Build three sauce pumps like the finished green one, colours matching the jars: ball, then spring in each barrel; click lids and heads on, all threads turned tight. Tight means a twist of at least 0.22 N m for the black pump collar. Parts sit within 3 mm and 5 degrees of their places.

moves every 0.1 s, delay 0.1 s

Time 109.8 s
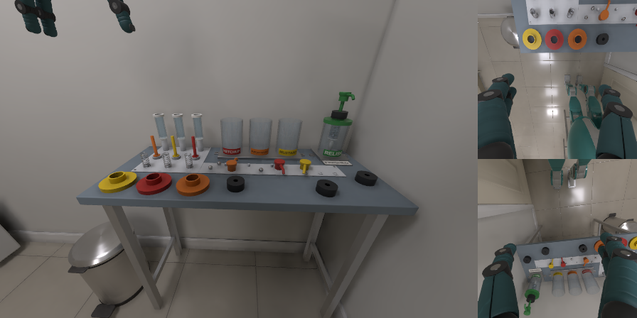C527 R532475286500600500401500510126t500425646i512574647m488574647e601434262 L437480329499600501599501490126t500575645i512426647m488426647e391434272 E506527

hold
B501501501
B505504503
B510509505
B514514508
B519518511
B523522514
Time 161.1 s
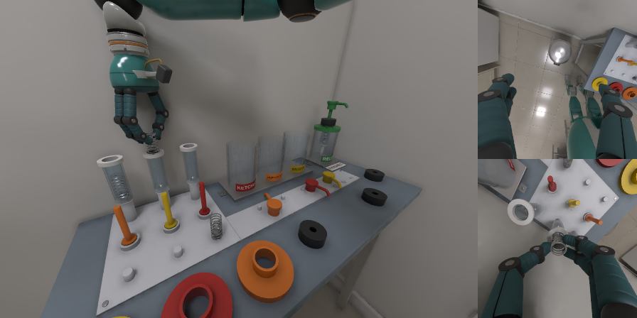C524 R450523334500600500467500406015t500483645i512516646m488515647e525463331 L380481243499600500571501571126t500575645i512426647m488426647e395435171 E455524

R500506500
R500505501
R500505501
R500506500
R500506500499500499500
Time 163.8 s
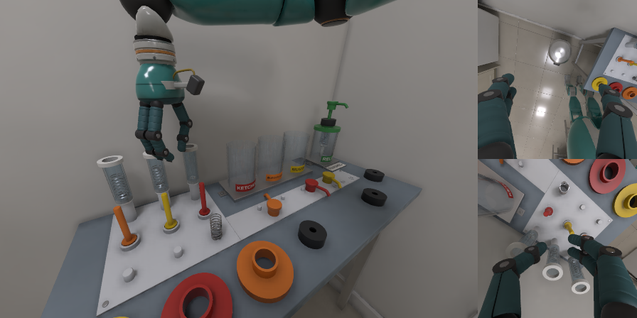C524 R468529324500600499467499406032t500475646i512524647m488524647e542464336 L380481243499600500571501571126t500575645i512426647m488426647e396435171 E455524

R536529478
R531532480500500500500
R522531485
R514527491e506509500
R507520495
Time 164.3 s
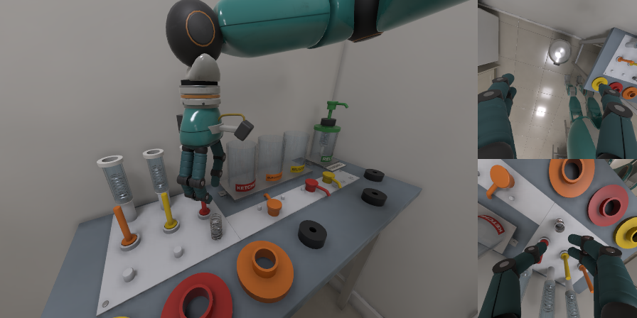C524 R485544313499600500467500406032t500475646i512524647m488524647e555470337 L380481243499600500571501571126t500575645i512426647m488426647e395435171 E455524

R502513498
R500508500501499500500
R500505500
R500503500500500500500
R500502500
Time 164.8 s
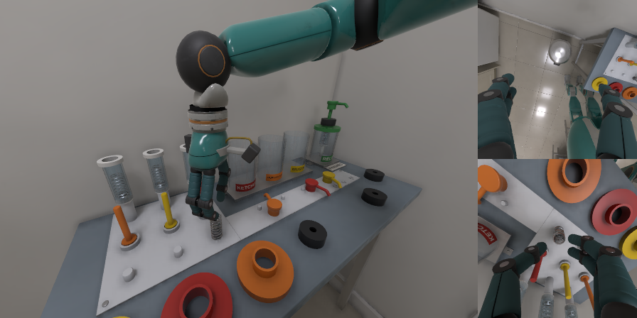C524 R487551312500600501467500405032t500475646i512524647m488524647e555472337 L380481243499600500571501571126t500575645i512426647m488426647e395435171 E455524

hold
hold
R500505500t500501500i500499500m500498500
R500511500i500498500
R500515500500500499500
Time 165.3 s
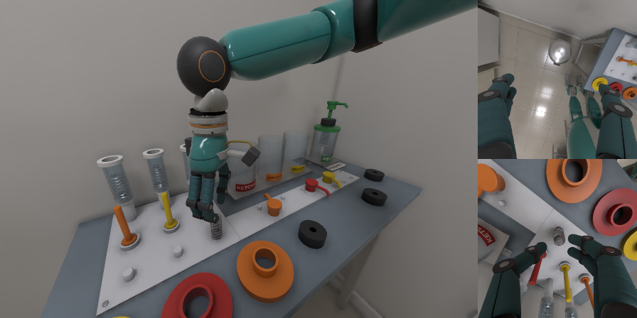C524 R487553312500600500467500406031t500475646i512524647m488523647e555473337 L380481243499600500571501571126t500575645i512426647m488426647e396435171 E455524

R499515500t500501500
R499513500
R500510500
hold
R500502500
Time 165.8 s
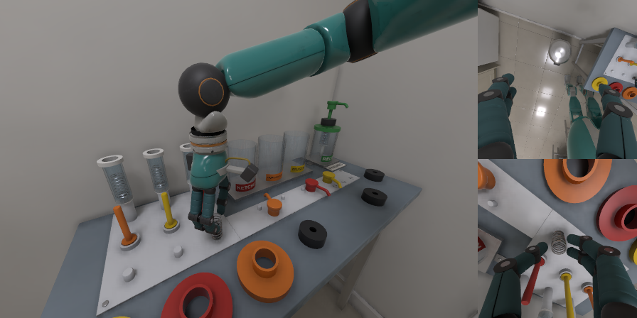C524 R487560312501600500467500406029t500476646i512523647m488522647e553477336 L380481243499600500571501571126t500575645i512426647m488426647e395435171 E455524

R500500500t500504500i500495500m500495500
Rt500505500m500494500
Rt500505500i500494500m500494500
Rt500505500i500494500m500494500
Rt500502500i500494500m500494500
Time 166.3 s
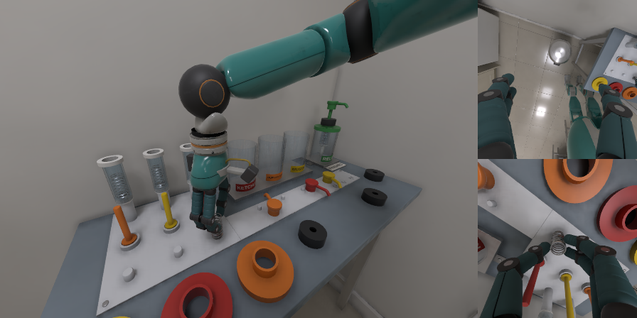C524 R487560312500600500467500406019t500481646i512517647m488517647e553477336 L380481243499600500571501571126t500575645i512426647m488426647e395435171 E455524

Rt500502499i500498499m500497499
Rt500507498i500496498m500495498
Rt500511496i500494497m500493497
Rt500512495i500492497m500492496
Rt500512495i500491497m500491496
hold
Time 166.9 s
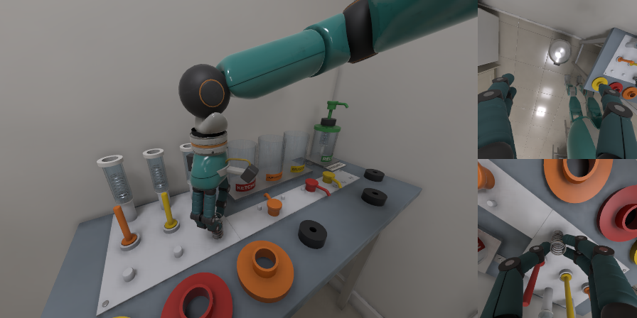C524 R487560312500600500467500406015t500482645i512516647m488515647e553477336 L380481243499600500571501571126t500575645i512426647m488426647e395435171 E455524

Rt500511496
hold
R500499500
R500493500
R500487501
R499484502
R498483504
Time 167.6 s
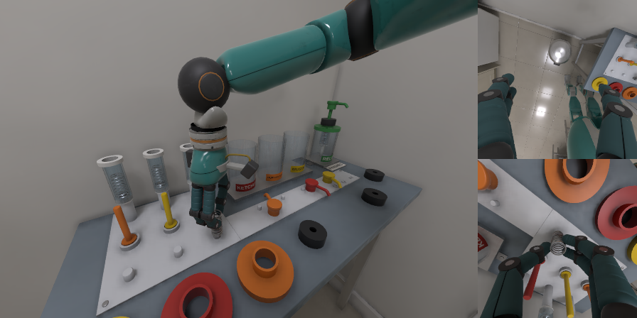C524 R487557312500600500467501406015t500483645i512516647m488515647e554476337 L380481243499600500571501571126t500575645i512426647m488426647e395435171 E455524

R496476507
R493466512
R491458516
R489456519
R487456523e496477499
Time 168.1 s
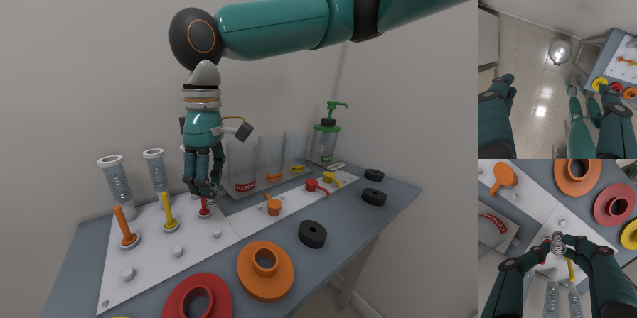C524 R484542317500600500467500406015t500483645i512516647m488515647e555468337 L380481243499600500571501571126t500575645i512426647m488426647e395435171 E455524

R485457526
R482461529
R480465532
R479471535
R478477534500500500500
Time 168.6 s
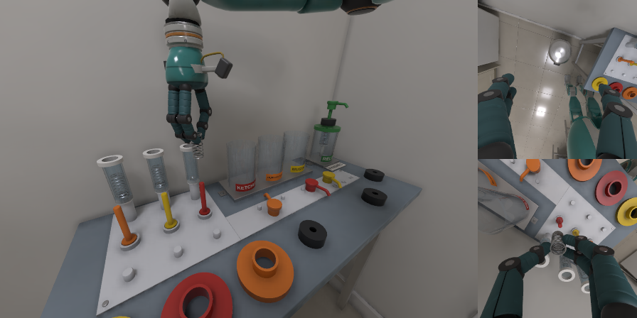C524 R476520331500600500467500406015t500483645i512516647m488515647e550459336 L380481243499600500571501571126t500575645i512426647m488426647e395435171 E455524

R481487529
R487497522
R493505513
R497508505
R500508501
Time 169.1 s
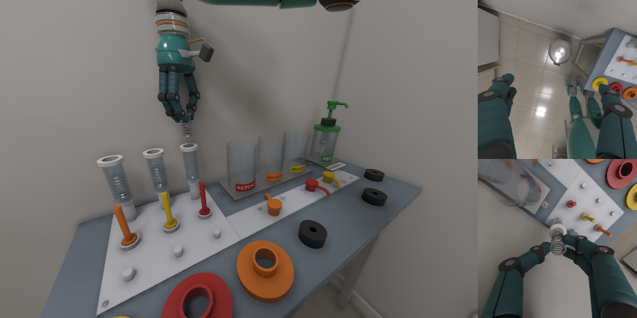C524 R467514345500600500467500405015t500483645i512516647m488515647e541458335 L380481243499600500571501571126t500575645i512426647m488426647e396435171 E455524

R500506500e501499500
R500504500
R500502500
hold
hold
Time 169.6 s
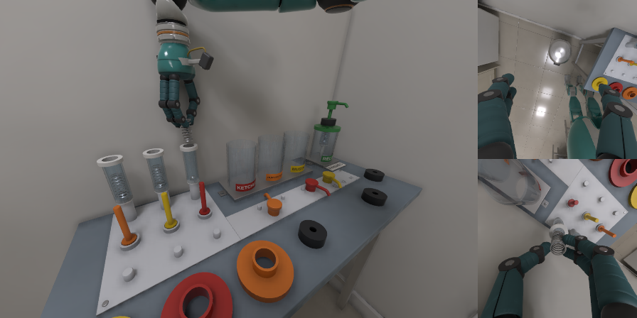C524 R467517345500600500467500406015t500483645i512516647m488515647e541459335 L380481243499600500571501571126t500575645i512426647m488426647e395435171 E455524

hold
R500501499
R500503498
R500505498
R500506499
R500506500
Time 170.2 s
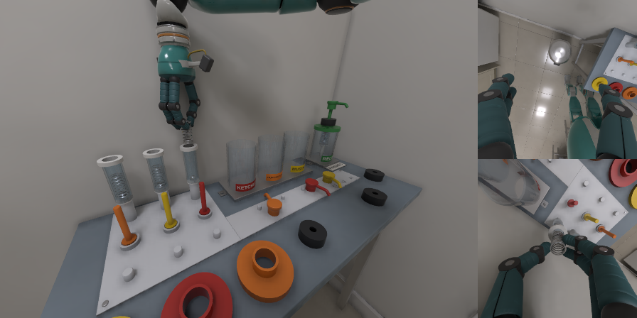C524 R467518344500600500467500406015t500483645i512516647m488515647e542459335 L380480243499600500571501571126t500575645i512426647m488426647e395435171 E455524

R500506500
R500506500
R500506500
R500505500
R500505500
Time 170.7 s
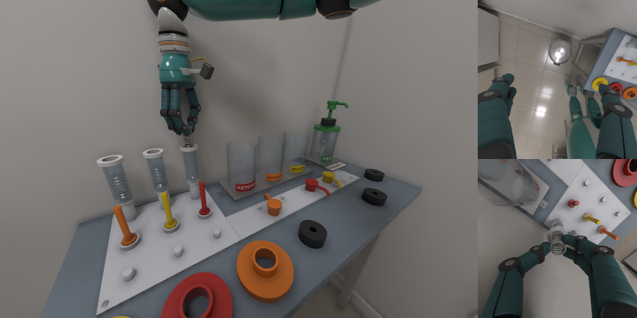C524 R467521344500600500467500406015t500483645i512516647m488515647e542461336 L380481243499600500571501571126t500575645i512426647m488426647e395435171 E455524

R499506500
R499506500499500500500
R500506501
R500506500
R500506500500500499500
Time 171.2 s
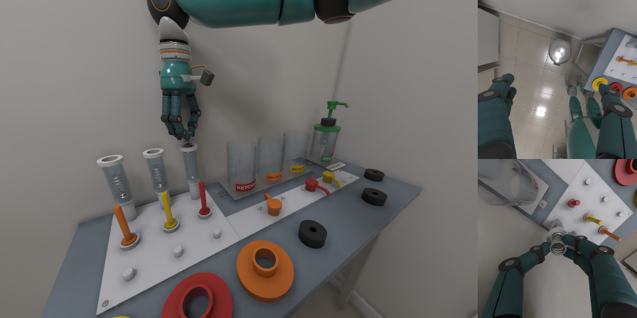C524 R467524345500600499467499406015t500483645i512516647m488515647e541463336 L380481243499600500571501571126t500575645i512426647m488426647e395435171 E455524

R500505500
R500505500
R500506500
R500505500499500500500t500507497i500494498m500495498
Rt500501500i500499500m500499500
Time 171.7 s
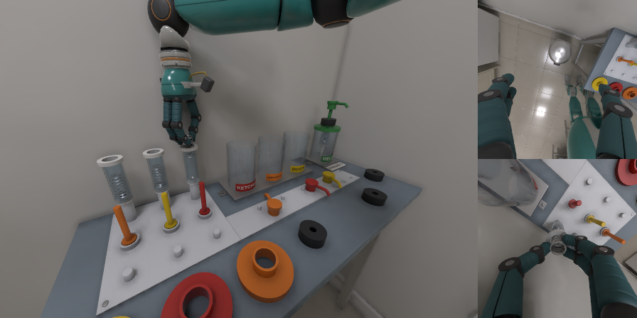C524 R467528344501600499467500406015t500483645i512516647m488515647e541464336 L380481243499600500571501571126t500575645i512426647m488426647e395435171 E455524

Rt500499500i500501500m500501500
Rt500498500i500503500m500502500
Rt500497500i500504500m500504500
Rt500494500i500507500m500508500
hold
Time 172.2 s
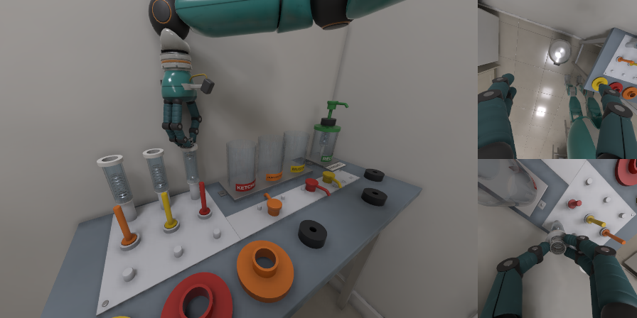C524 R467528344501600498467499406021t500480646i512519647m488517647e541465336 L380480243499600500571501571126t500575645i512426647m488426647e395435171 E455524

Rt500497500
hold
hold
hold
hold
R500495500
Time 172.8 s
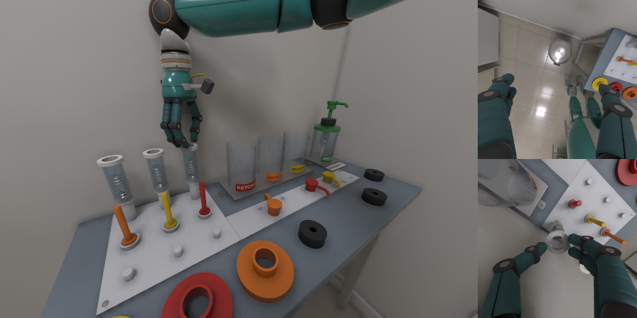C524 R467528344501600498467499406032t500475646i512524647m488524647e541465336 L380481243499600500571501571126t500575645i512426647m488426647e395435171 E455524

R500489500
R504488496501499503500
R511491491502498506500t500504500i500496500m500496500
R522498485504497513500t500504499i500496499m500496499
R531506479505496520500t500503500m500496500e569494498
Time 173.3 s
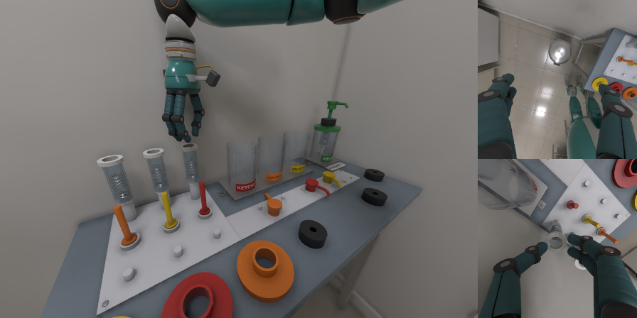C524 R470524342495600501469499405028t500477646i512523647m488523647e546462336 L380481243499600500571501571126t500575645i512426647m488426647e396435171 E455524

R534518474506495524500t500504499i500497499m500497499
R529528474507494526500t500499500i500501500m500499500
R521538476506494526500t500499500i500500501
R512539481506494525500
R505535486505494521500i500499500
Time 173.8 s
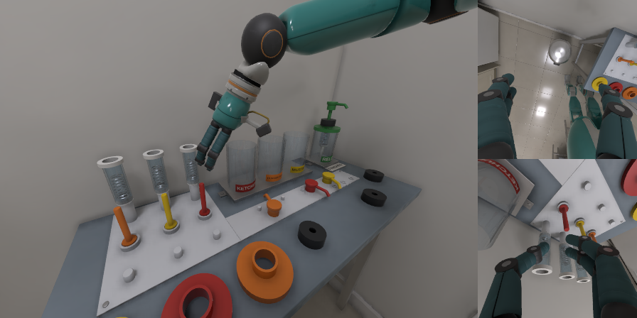C524 R483538330451587510478499402025t500479645i512521647m488520646e581463332 L380481243499600500571501571126t500575645i512426647m488426647e396436171 E455524

R502529490504495516500
R499520495503497510500
R497512498
R496506501
R497505501500500500500
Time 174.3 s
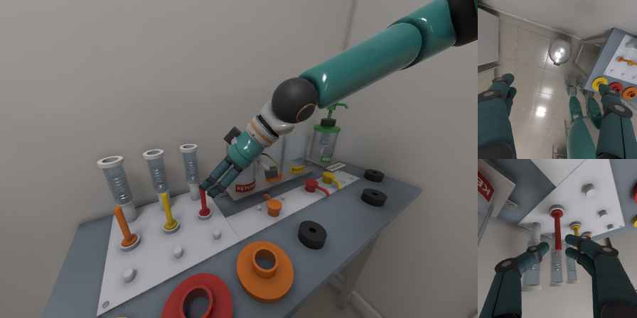C524 R483549327434575511484500401024t500479645i512520646m488520647e589472329 L380481243499600500571501571126t500575645i512426647m488426647e396435171 E455524

R499503501
R499502500
hold
hold
hold
R496506501t500501500i500499500m500499500
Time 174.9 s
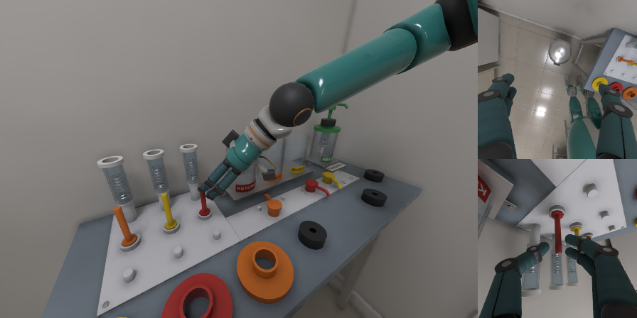C524 R483550327434575511484500401024t500479645i512520646m488520647e588474329 L380481243499600500571501571126t500575645i512426647m488426647e396435171 E455524

R492513501500501501500t500504499i500497499m500497499
R490516501t500501500i500499500m500499500
R491514501t500503499i500497499m500497499
R495508502t500500501i500500501m500500501
R499503501t500503499i500498499m500498499
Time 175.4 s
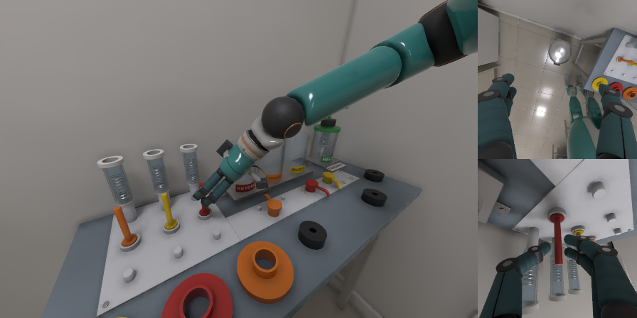C524 R479556327434574511484500401020t500481645i512518646m488518646e585480330 L380481243499600500571501571126t500575645i512426647m488426647e396435171 E455524

Rt500499501i500501501m500501501
Rt500503500i500497500m500496500
Rt500503501i500496501
Rt500504500i500495500m500495500
Rt500504500i500495500m500495500
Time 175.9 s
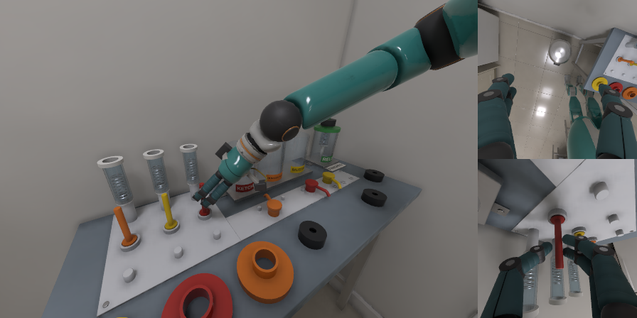C524 R479557328434574511484500401013t500484645i512515647m488515646e584481330 L380481243499600500571501571126t500575645i512426647m488426647e396435171 E455524

Rt500505500i500495500m500495500
Ri500495500m500495500
Rt500499500i500499500m500495500
Rt500502499i500498499m500499499
Rt500506497i500496498m500498498
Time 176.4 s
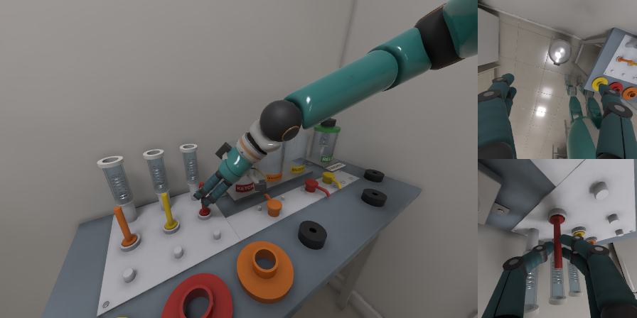C524 R479557328434574511484500401006t500486646i512511647m488509647e584481330 L380481243499600500571501571126t500575645i512426647m488426647e396435171 E455524

Rt500510497i500494498m500496498
Rt500510496i500493497m500495498
hold
Rt500508497i500492497
Rm500495498
hold
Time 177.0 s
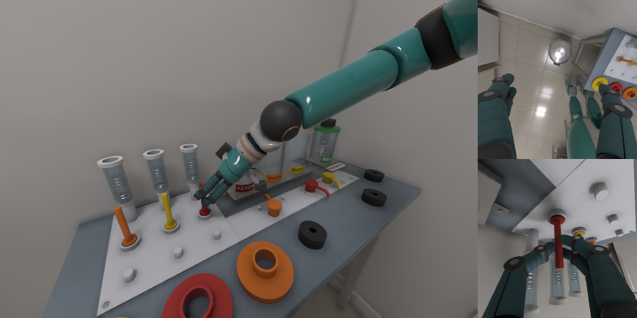C524 R479557328434574511484500401004t500489645i512511647m488509646e584481330 L380481243499600500571501571126t500575645i512426647m488426647e396435171 E455524

R500499500
R500493500
R500485500
R499478501499499499500
R499472502498499498500
R497462503498499496500
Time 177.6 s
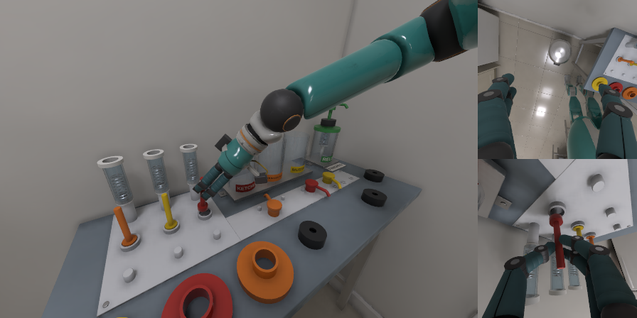C524 R478551328434574511484500401003t500490645i512511647m488509646e585476331 L380481243499600500571501571126t500575645i512426647m488426647e396435171 E455524

R497454505498498495500
R496451507497498495500
R495450509497498495500
R492451513497498495500
R489455517497498495500
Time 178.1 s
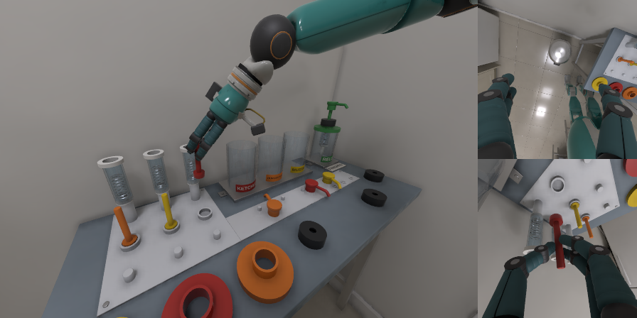C524 R477527331440580506487497401003t500490645i512511647m488509646e584460330 L380481243499600500571501571126t500575645i512426647m488426647e396435171 E455524

R485463523497498495500
R483473527497499495500e477495507
R485486524497499496500
R489497518
R494505511500500499500
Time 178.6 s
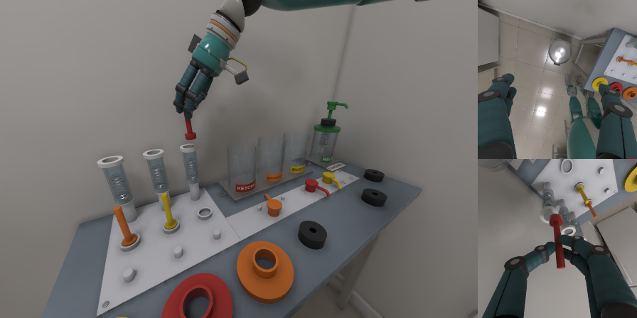C524 R470510342447585499489493401003t500490645i512511647m488509646e575456333 L380481243499600500571501571126t500575645i512426647m488426647e396435171 E455524

R498508504
R500508501
R500506500
R500504500
hold
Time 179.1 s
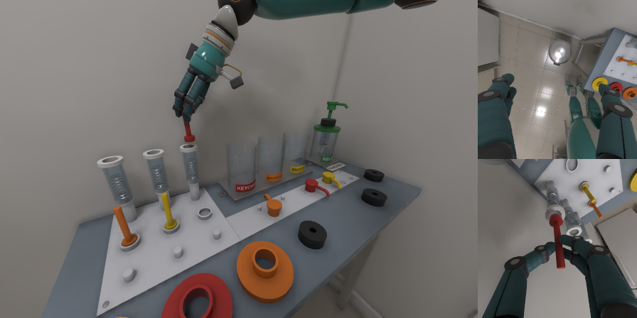C524 R468513345448586499489493401003t500490645i512511647m488509646e572458334 L380481243499600500571501571126t500575645i512426647m488426647e396435171 E455524

hold
hold
R500502500501500503500
R500503499501500505500
R500503499501500505500
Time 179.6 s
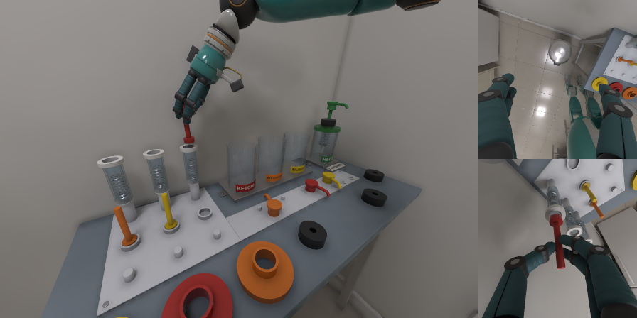C524 R468514345446584500490493401003t500490645i512511647m488509646e573458334 L380481243499600500571501571126t500575645i512426647m488426647e396435171 E455524

R500501499501500503500
hold
hold
hold
R499501500
R499503501
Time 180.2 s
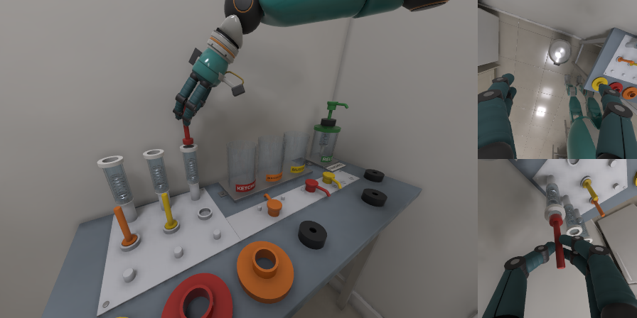C524 R468515345443582501490494401003t500490645i512511647m488509646e575459333 L380481243499600500571501571126t500575645i512426647m488426647e396435171 E455524

R499504501
R500505500
R500506500500500501500
R500506500
R500505500
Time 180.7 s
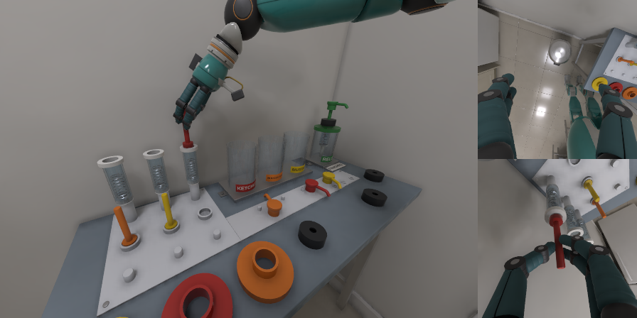C524 R468517345442582501490494401003t500490645i512511647m488509646e575460333 L380481243499600500571501571126t500575645i512426647m488426647e396435171 E455524

R500506500
R501506500
R501506500
R500506500
R500506500
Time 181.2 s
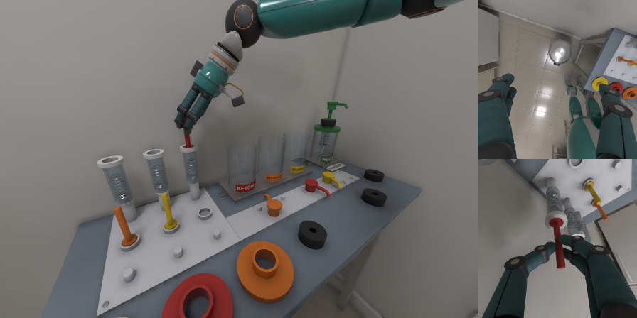C524 R468520345442582501490494401003t500490645i512511647m488509646e575461333 L380481243499600500571501571126t500575645i512426647m488426647e396435171 E455524

R500505500
R500505500
R500506499
R500506500
R500506500
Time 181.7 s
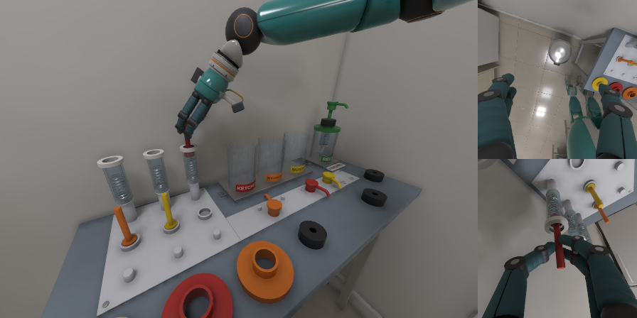C524 R468523345442582501490494401003t500490645i512511647m488509646e575462334 L380481243499600500571501571126t500575645i512426647m488426647e396435171 E455524

R500506500
R500505500t500504498i500495498m500498499
Rt500501500i500499500m500499500
Rt500499500i500501500m500501500
Rt500497500i500503500m500503500
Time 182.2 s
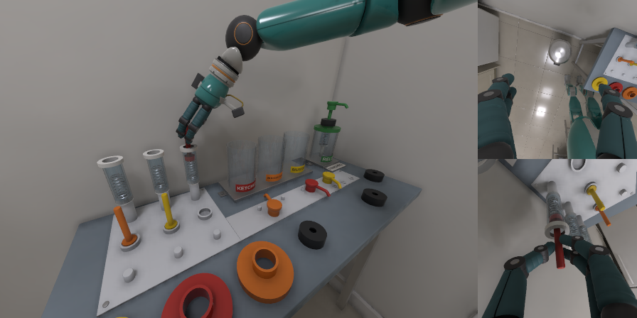C524 R468526345442582501490494401004t500489645i512511647m488509646e574464334 L380481243499600500571501571126t500575645i512426647m488426647e396435171 E455524

Rt500496500i500504500m500504500
Rt500493500i500507500m500508500
Rt500494500m500507500
hold
Rt500498500
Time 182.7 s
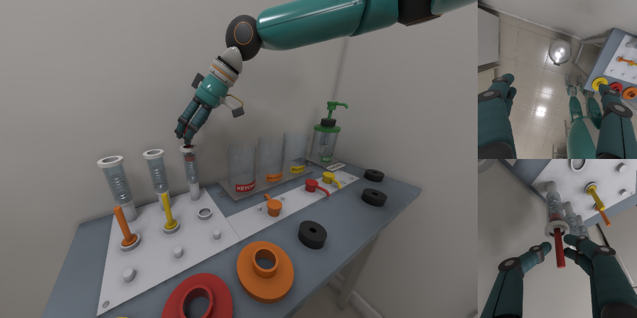C524 R468526345442582501490494401019t500482645i512518647m488517646e574464334 L380481243499600500571501571126t500575645i512426647m488426647e396435171 E455524

hold
Rt500499500m500501500
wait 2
R504493500
R508486499
R509484498
R509489495t500499500m500501500
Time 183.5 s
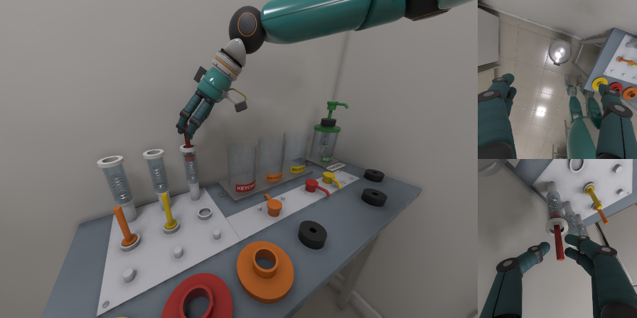C524 R470522345442581501490494401022t500480645i512519647m488519646e576462333 L380481243499600500571501571126t500575645i512426647m488426647e396435171 E455524

R509498486501499501500
R509509476502498502500e512496496
R507523467502497503500e509501497
R502533462502496504500
R497538462503495505500
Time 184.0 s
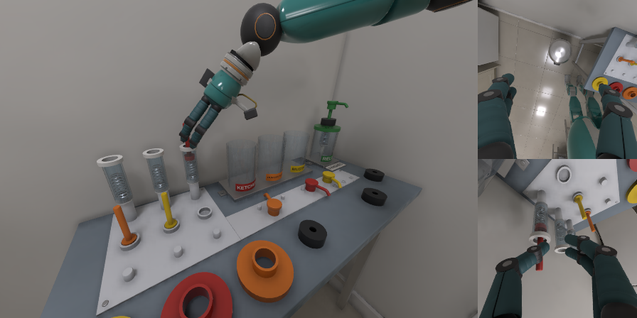C524 R474526333439579501493496400023t500479646i512519647m488520646e582460331 L380481243499600500571501571126t500575645i512426647m488426647e395436171 E455524

R493544464502495505500
R487539472502495505500
R484533480502496504500
R487524489
R492515495
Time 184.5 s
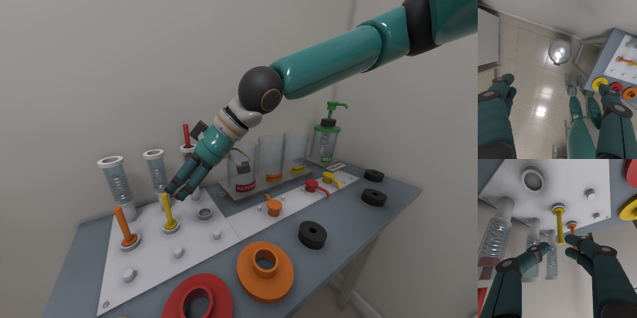C524 R468546318433574499502500400023t500479646i512519647m488520646e577475333 L380481243499600500571501571126t500575645i512426647m488426647e396435171 E455524

R495509499501500500500
R496506500
R497503501
R499502500
hold
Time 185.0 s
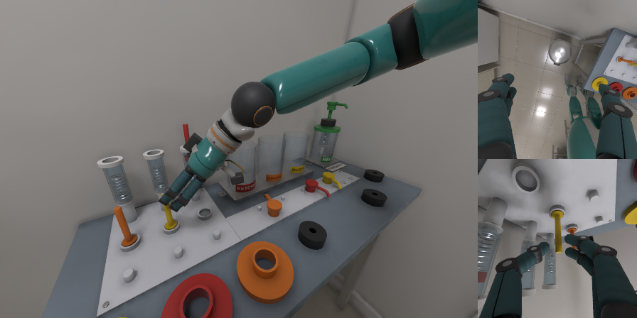C524 R466550317433574500502501400023t500479646i512519647m488520646e573480334 L380481243499600500571501571126t500575645i512426647m488426647e396435171 E455524

hold
hold
R495507500t500502499i500497499m500499500
R491514500499500500500t500505498i500495498m500497499
R490516500t500501500i500498499m500499500
R492514500t500503499i500497499m500498499
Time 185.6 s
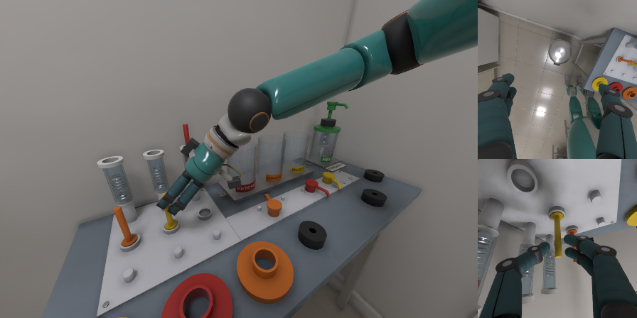C524 R464553317433574499502500400020t500481645i512517646m488519646e571483334 L380481243499600500571501571126t500575645i512426647m488426647e396435171 E455524

R495508500t500506499i500496499m500496499
Rt500507498i500495499m500495499
R500500500t500497501i500503501m500501501
Rt500499502i500499501m500499501
Rt500501502i500498501m500498501
Rt500503501m500496501
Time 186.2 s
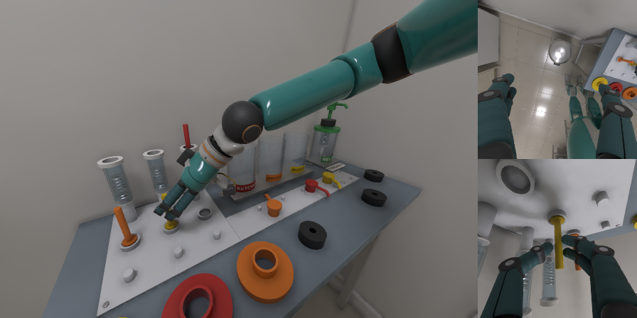C524 R462557317433574499502500400014t500484645i512515646m488516646e569486334 L380481243499600500571501571126t500575645i512426647m488426647e396435171 E455524

Rt500504500i500496500m500496500
Rt500505500i500496500m500495500
Rt500505500i500495500m500495500
Rt500501500i500499500m500499500
Rt500504498i500497499m500498499
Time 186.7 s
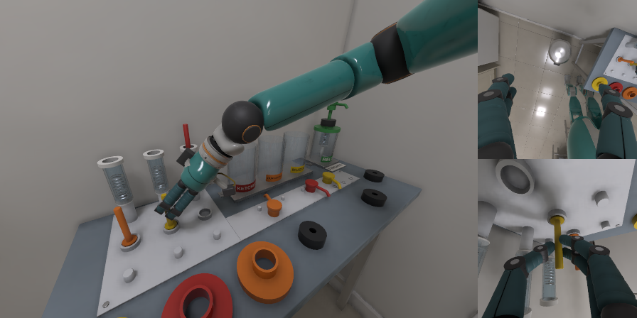C524 R461557317433574499502500400005t500488646i512510647m488511647e569486334 L380481243499600500571501571126t500575645i512426647m488426647e396435171 E455524

Rt500507496i500495497m500495497
Rt500509496i500493497m500493497
hold
Rt500509496
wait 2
R499493500
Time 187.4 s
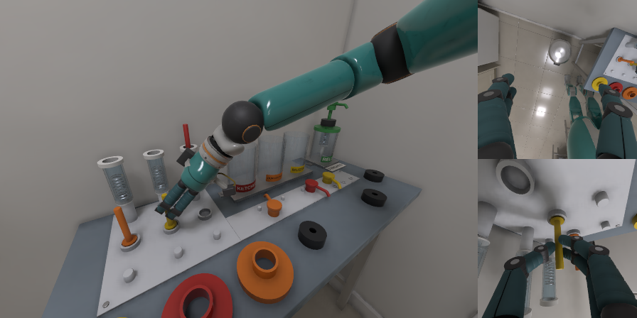C524 R462557317433574499502500400004t500489645i512510646m488510646e569486334 L380481243499600500571501571126t500575645i512426647m488426647e396435171 E455524

R499485500
R499478501500499499500
R499473502499499498500
R497463503499499498500
R496456505499498497500
